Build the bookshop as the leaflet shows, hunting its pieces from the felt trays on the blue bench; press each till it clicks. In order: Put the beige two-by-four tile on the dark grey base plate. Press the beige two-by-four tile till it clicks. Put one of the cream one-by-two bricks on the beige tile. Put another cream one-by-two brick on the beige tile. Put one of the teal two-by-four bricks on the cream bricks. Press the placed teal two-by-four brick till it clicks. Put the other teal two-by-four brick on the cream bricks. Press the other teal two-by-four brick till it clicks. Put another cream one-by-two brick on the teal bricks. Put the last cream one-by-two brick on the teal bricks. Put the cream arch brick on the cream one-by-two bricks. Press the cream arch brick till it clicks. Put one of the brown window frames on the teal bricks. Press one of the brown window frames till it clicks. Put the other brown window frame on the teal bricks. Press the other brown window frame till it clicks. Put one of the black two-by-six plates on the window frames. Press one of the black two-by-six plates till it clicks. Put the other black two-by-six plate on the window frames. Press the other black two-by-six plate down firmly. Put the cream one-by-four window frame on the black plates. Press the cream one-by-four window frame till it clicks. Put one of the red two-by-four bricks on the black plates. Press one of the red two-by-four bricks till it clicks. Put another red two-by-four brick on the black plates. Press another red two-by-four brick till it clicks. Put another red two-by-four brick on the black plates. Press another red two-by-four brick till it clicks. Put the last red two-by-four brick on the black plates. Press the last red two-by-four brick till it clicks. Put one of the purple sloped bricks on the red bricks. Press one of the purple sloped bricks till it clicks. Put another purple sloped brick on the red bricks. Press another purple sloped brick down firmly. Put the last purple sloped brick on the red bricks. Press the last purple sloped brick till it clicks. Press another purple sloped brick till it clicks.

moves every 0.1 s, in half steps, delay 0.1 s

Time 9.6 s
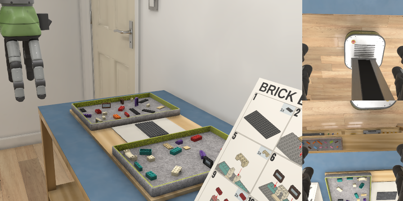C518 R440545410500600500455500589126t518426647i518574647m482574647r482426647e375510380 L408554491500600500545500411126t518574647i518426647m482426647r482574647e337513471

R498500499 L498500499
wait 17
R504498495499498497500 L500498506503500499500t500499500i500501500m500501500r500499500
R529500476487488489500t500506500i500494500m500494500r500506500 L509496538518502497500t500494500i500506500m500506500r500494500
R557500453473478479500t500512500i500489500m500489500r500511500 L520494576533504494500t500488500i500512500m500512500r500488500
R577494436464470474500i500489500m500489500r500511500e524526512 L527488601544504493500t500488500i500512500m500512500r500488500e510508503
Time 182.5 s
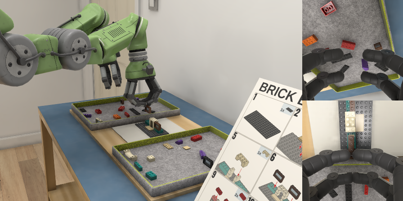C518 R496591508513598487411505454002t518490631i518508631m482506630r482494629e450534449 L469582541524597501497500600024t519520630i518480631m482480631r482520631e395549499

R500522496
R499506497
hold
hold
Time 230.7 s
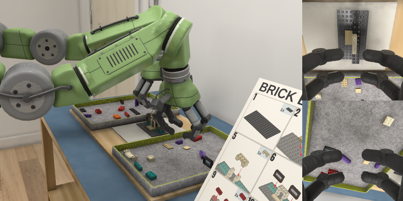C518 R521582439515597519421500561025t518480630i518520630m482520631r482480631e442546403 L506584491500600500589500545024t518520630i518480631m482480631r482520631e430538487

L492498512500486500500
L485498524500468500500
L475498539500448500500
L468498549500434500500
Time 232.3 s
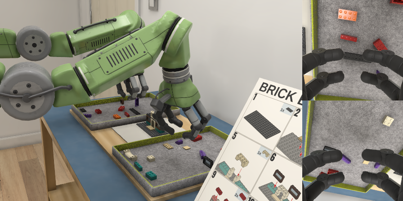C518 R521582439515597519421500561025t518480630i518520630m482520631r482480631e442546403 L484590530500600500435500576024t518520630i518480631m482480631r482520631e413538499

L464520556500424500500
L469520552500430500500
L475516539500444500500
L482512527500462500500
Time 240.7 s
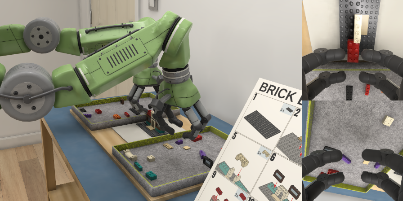C518 R521582439515597519421500561025t518480630i518520630m482520631r482480631e443547403 L499593507501600498411500454020t518518631i518483631m482483631r482517631e423531493

L498488499502500501500t500494500i500505500m500505500r500495500
L501494498504502500500i500505500m500505500
Lt500496500i500505500m500505500r500495500
Lt500497500i500505500m500505500r500495500
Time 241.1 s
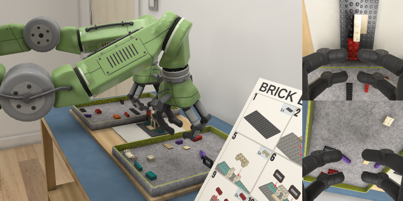C518 R521582439515597519421500561025t518480630i518520630m482520631r482480631e443547403 L500591507500600500411500455010t518513631i518486631m482487631r482514631e423530493

Lt500497500i500505500m500505500r500495500
L497500501t500496500i500505500m500505500r500495500
L496508500t500496500i500506500m500505500r500495500
L496520500t500496500r500496500
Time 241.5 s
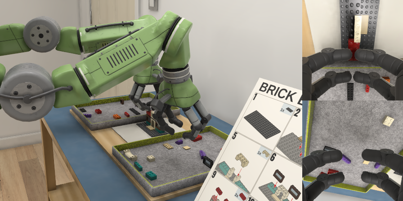C518 R521582439515597519421500561025t518480630i518520630m482520631r482480631e443547403 L500591507501600500411501455001t518509631i518492631m482492631r482508631e423530493

L494532499t500500499i500502499m500502499r500498499
L489546499t500498499i500504498m500505497r500495497
L489546499t500496498i500507496m500508494r500492494
L489536499t500496500i500508498m500509494r500491494
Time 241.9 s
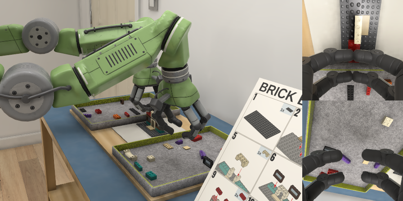C518 R521582438515597520421500561025t518480630i518520630m482520631r482480631e443546403 L500593507503600500411502455000t518506628i518494628m482494631r482507631e423531493

L494512499r500492495
L497488501
L499476502502500505500t500501501i500503500m500503497r500497497
L498468499t500508501i500493500m500493499r500507499
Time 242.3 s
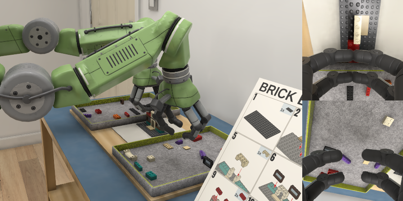C518 R522583439515597519421500561025t518480630i518520630m482520631r482480631e443547403 L500593507501600499411501455000t518506629i518495629m482494630r482506630e423531493

L495466497t500513502i500486501m500486500r500513500
L495472497t500512502i500486501r500513501
L497482501t500507501
L499492502m500496501
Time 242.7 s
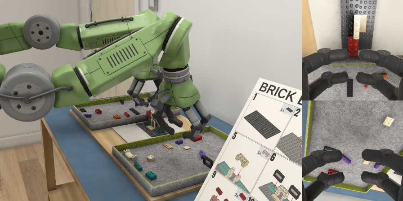C518 R521582438515597519421500561025t518480630i518520630m482520631r482480631e443547403 L499587507500600500411500455017t518518631i518485630m482484630r482516630e423528493

L499498502
hold
hold
hold
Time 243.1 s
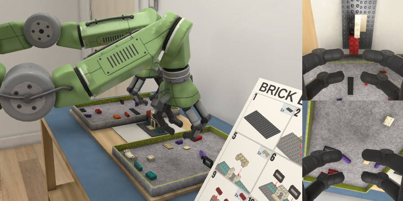C518 R522582439515597519421500561025t518480630i518520630m482520631r482480631e443547403 L500586507500600500411500455024t518520631i518480630m482480631r482520630e424527493

hold
hold
R512498506498506504500t500495500i500506500m500506500r500495500 L488494510501516498500
R528500515495514506500t500492501i500508500m500508500r500492500 L478488520504534497500
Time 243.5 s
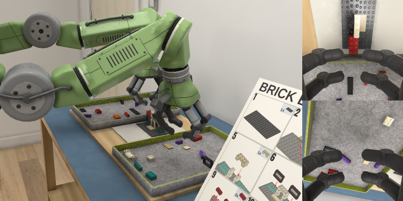C518 R521582439515597519421500561025t518480630i518520630m482520631r482480631e443547403 L500586507500600500411500455024t518520631i518480630m482480631r482520630e424527493

R548504525491522509500 L467484533507554495500
R562512532489530512500t500496500 L461482541510570494500
R576522537488534514500 L453482548512578495500
R580534537487536516500 L452484550512582495500
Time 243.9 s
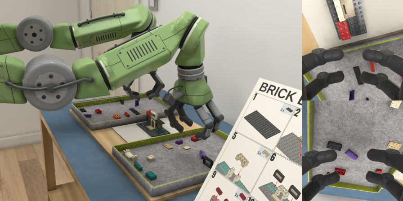C518 R530584443510599512430498572040t518472631i518527631m482527631r482472631e454542409 L494583513504600504401505488024t518520631i518480630m482480631r482520630e417530493

R572540535487532511500 L452488550512584495500
R559538530491528509500 L453492548511584497500
R539532520493520505500 L453494548511584497500
R526522511496514503500 L453496548512584495500
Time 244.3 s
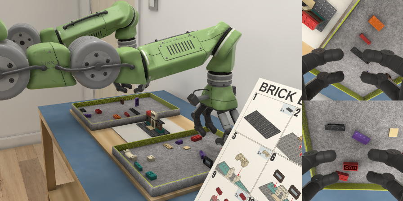C518 R545592449501600502448499586041t518472630i518528631m482528631r482472631e473534418 L485581523512599507411508545024t518520631i518480630m482480631r482520630e406536494

R511512505 L450498549512584495500
L451502547512582495500
L454506546510580494500
L457510543510576494500
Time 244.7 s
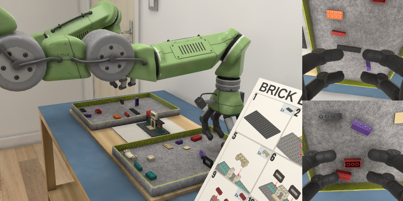C518 R549595451500600501454499589041t518472630i518528631m482528631r482472631e478531420 L476580533520598505452505587024t518520631i518480630m482480631r482520630e398542496

L466508536509560496500
L476506524507542499500
L487502511504522500500
hold
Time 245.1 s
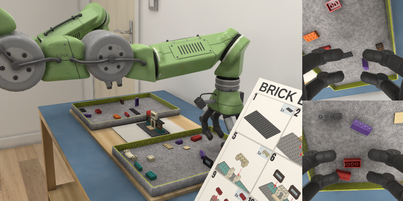C518 R549595451500600501454499589041t518472630i518528631m482528631r482472631e477532420 L469582541524597501493501600024t518520631i518480630m482480631r482520630e394545497

hold
L498498499500500500500
hold
R498502499
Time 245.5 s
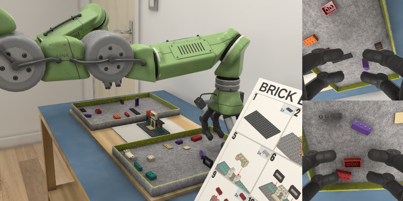C518 R549595451500600501454499589041t518472630i518528631m482528631r482472631e477532420 L469582541525597501497500600024t518520631i518480630m482480631r482520630e394546498

R498516499
R499532497497500501500
R499536497
R498528499
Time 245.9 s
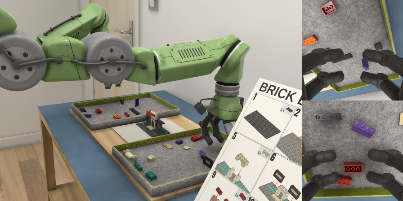C518 R549599451499600500454500589041t518472630i518528631m482528631r482472631e478533420 L469582541525597501497500600024t518520631i518480630m482480631r482520630e394546498

R496516498 L498500499
hold
hold
Rt500504500i500497500m500497500r500503500
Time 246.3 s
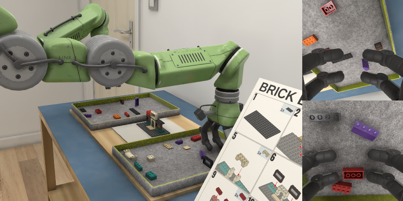C518 R549602451500600499454500589041t518472630i518528631m482528631r482472631e478534421 L469582541525597501497500600024t518520631i518480630m482480631r482520630e394546498

Rt500506500i500495500m500495500r500505500
Rt500506500m500495500
Ri500495500m500495500r500505500
Ri500495500m500495500r500505500
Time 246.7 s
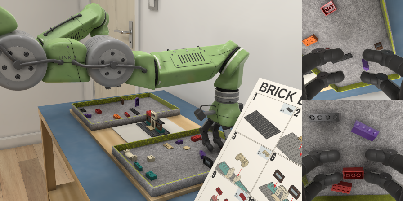C518 R549602451500600499454500589030t518477630i518524631m482523631r482476631e478534421 L469583541524597501497500600024t518520631i518480630m482480631r482520630e394546498

Rt500501500i500495500m500495500r500505500
Rt500502500i500495500m500499500r500500499
Rt500503500i500495500m500500499r500500499
Rt500504500i500495500
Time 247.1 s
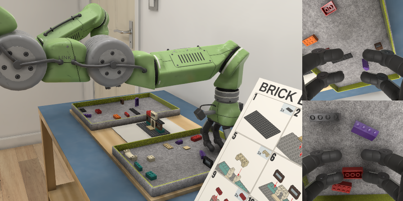C518 R549602451500600500454500589023t518479630i518518631m482521631r482478631e478534421 L469582541525597501497500600024t518520631i518480630m482480631r482520630e394546498

Rt500504500i500495500
Rt500503500i500495500
Rt500503500i500495500
Rt500503500i500495500
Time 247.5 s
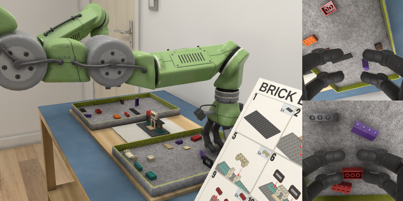C518 R549602451500600499454500589013t518484631i518512631m482522631r482478630e478534421 L469582541525597501497500600024t518520631i518480630m482480631r482520630e394546498

Rt500503500i500495500
Rt500503500i500495500
Rt500503500i500495500r500500501
Rt500503500
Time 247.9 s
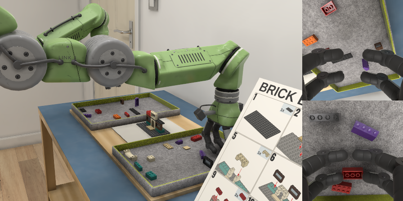C518 R549602451500600499454500589004t518487631i518507631m482522631r482478630e478534421 L469582541525597501497500600024t518520631i518480630m482480631r482520630e394546498

Rt500503500
Rt500503500
Rt500503500
Rt500503500
Rt500503500
Rt500503500
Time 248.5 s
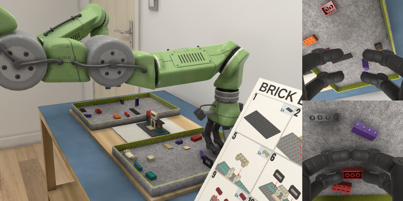C518 R549602451500600499454500589000t518492631i518505631m482522630r482478631e478534421 L469582541525597501497500600024t518520631i518480630m482480631r482520630e394546498

Rt500504499
Rt500499499i500498499m500499500r500501500
Rt500500498i500495497m500497499r500504498
hold
Rm500497499
Rt500502499
hold
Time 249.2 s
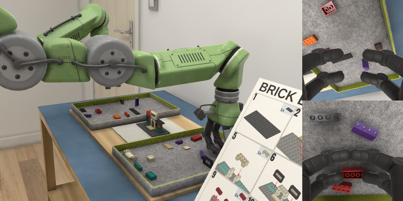C518 R549602451500600500454500589000t518491630i518504630m482521630r482479630e478534421 L469582541525597501497500600024t518520631i518480630m482480631r482520630e394546498

hold
hold
hold
hold
hold
hold
hold
Ri500498498
hold
Rt500501498
Rt500501499
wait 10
R498494499
R498488499
R498478499
R497470501
R498466499
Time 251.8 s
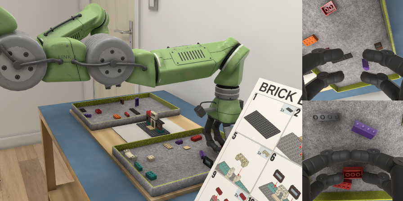C518 R549599451500600500454500589000t518491630i518504630m482521630r482479630e478534421 L469583541524597501497500600024t518520631i518480630m482480631r482520630e394546498

R498466499
R498478499
hold
Ri500497499
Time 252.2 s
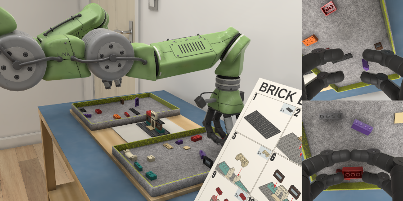C518 R549594451500600500454500589000t518491630i518504630m482521630r482479630e478531421 L469582541525597501497500600024t518520631i518480630m482480631r482520630e394546498

Rt500502499
hold
hold
hold
Rt500501499
hold
hold
hold
hold
Ri500498499
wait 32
R488488510505506507500
R475478523510512516500e515478506
R460468538516520531500
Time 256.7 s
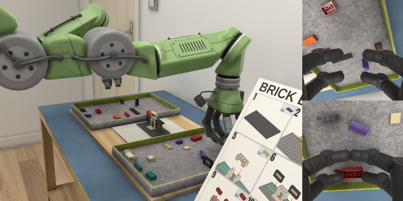C518 R548593452496600502456497590000t518491630i518504630m482521630r482479630e478530421 L469582541524597501497500600024t518520631i518480630m482480631r482520630e394546498

R448460552519526541500
R440452564525532549500
R433450569527536552500 L501498498498500499500
R429450572527538557500 L507490495485500494500
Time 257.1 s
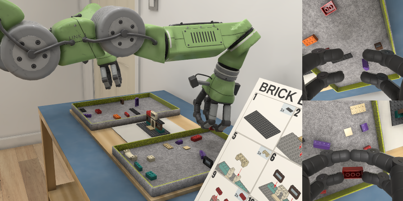C518 R537585464471594519478474594000t518491630i518504630m482521630r482479630e483519422 L469583541525597501497500600024t518520631i518480630m482480631r482520630e394546498

R428452571529538558500 L514480489469502491500
R427456573531538558500 L525470486449502485500
R427458573531538558500 L534466482435504482500
R426462574530540560500 L540462480426504478500
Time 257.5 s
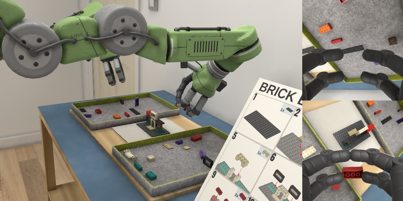C518 R522576480447571546517455588000t518491630i518504630m482521630r482479630e484519422 L473578538531592476499526597024t518520631i518480630m482480631r482520630e397541502

R425464576532540561500 L541464476421504475500
R422466577533540562500 L541468476419504474500
R422466577532540561500 L541470476419504474500
R428472571529538558500 L541474476421502475500
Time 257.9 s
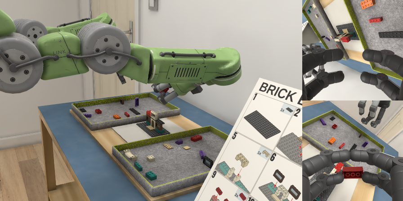C518 R507567497442535574558454567000t518491630i518504630m482521630r482479630e476528420 L483571532542560432510572569024t518520631i518480630m482480631r482520630e403534516

R437478562527534552500 L542478475422502476500
R451484547522526540500 L542486466430502480500
R466490532517518529500 L543490457441502483500
R483494516510510516500 L534496455465500489500
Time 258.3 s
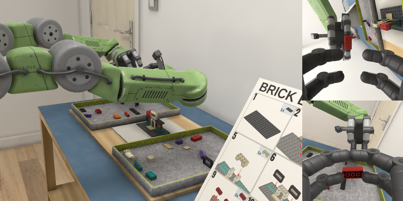C518 R496562509453505588583468546000t518491630i518504630m482521630r482479630e461537418 L492566526546511412523594524024t518520631i518480630m482480631r482520630e412533527

Re479562493 L523496460487500495500e500566473
L509498473
hold
Re488556494
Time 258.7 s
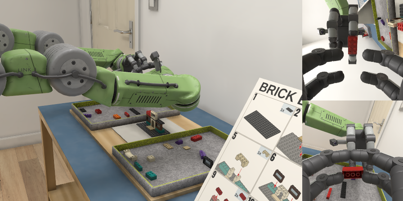C518 R495562511455500589585471543000t518491630i518504630m482521630r482479630e458539418 L496565520545500411526595514024t518520631i518480630m482480631r482520630e414543523

Re488556494
hold
hold
hold
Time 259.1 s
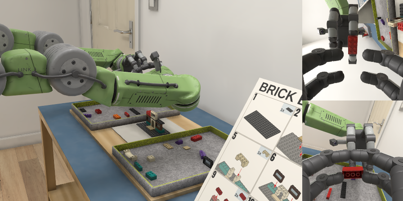C518 R495562511455500589585471543000t518491630i518504630m482521630r482479630e458539418 L496565520546500411526595514024t518520631i518480630m482480631r482520630e414543523

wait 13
Ri500499499
hold
hold
Ri500498499
hold
hold
hold
hold
L509498482
L516498468501498503500
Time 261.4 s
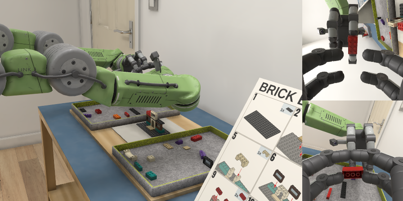C518 R495562511455500589585471543000t518491630i518504630m482521630r482479630e458539418 L496565520546500411526595514024t518520631i518480630m482480631r482520630e414543523

L517500464
L513498471
L506498483
hold
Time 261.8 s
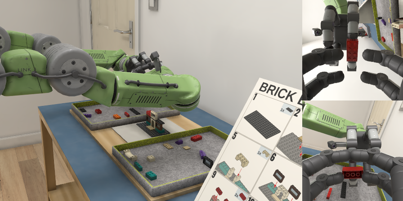C518 R495562511455500589585471543000t518491630i518504630m482521630r482479630e458539418 L500565514546501411525596514024t518520631i518480630m482480631r482520630e414545519

hold
Lt500496500i500502501m500503500r500498501
Lt500494500i500505501m500505500r500495501
Li500505500m500505500r500495500
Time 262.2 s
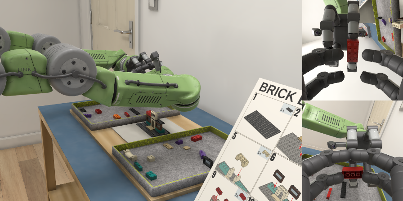C518 R495562511455500589585471543000t518491630i518504630m482521630r482479630e458539418 L500565514547501411525596514021t518518631i518481631m482481631r482519631e414545519

Ri500497499 Lt500496500i500506500m500505500r500494500
Lt500497500i500506500m500505500r500494500
Rt500502500 Li500505500m500505500r500495500
Lt500497500i500501500m500505500r500494500
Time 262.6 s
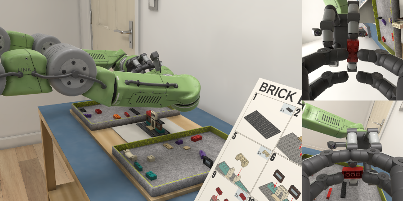C518 R495562511455500589585471543000t518491630i518504630m482521630r482479630e458539418 L500565513547501411525596514010t518513631i518487631m482487631r482512631e414545519

Rt500502499 Lt500502499i500500499m500505500r500494500
Lm500505500r500494500
Lt500499499i500502499m500503500r500498499
Lt500496499i500505498m500502498r500498498
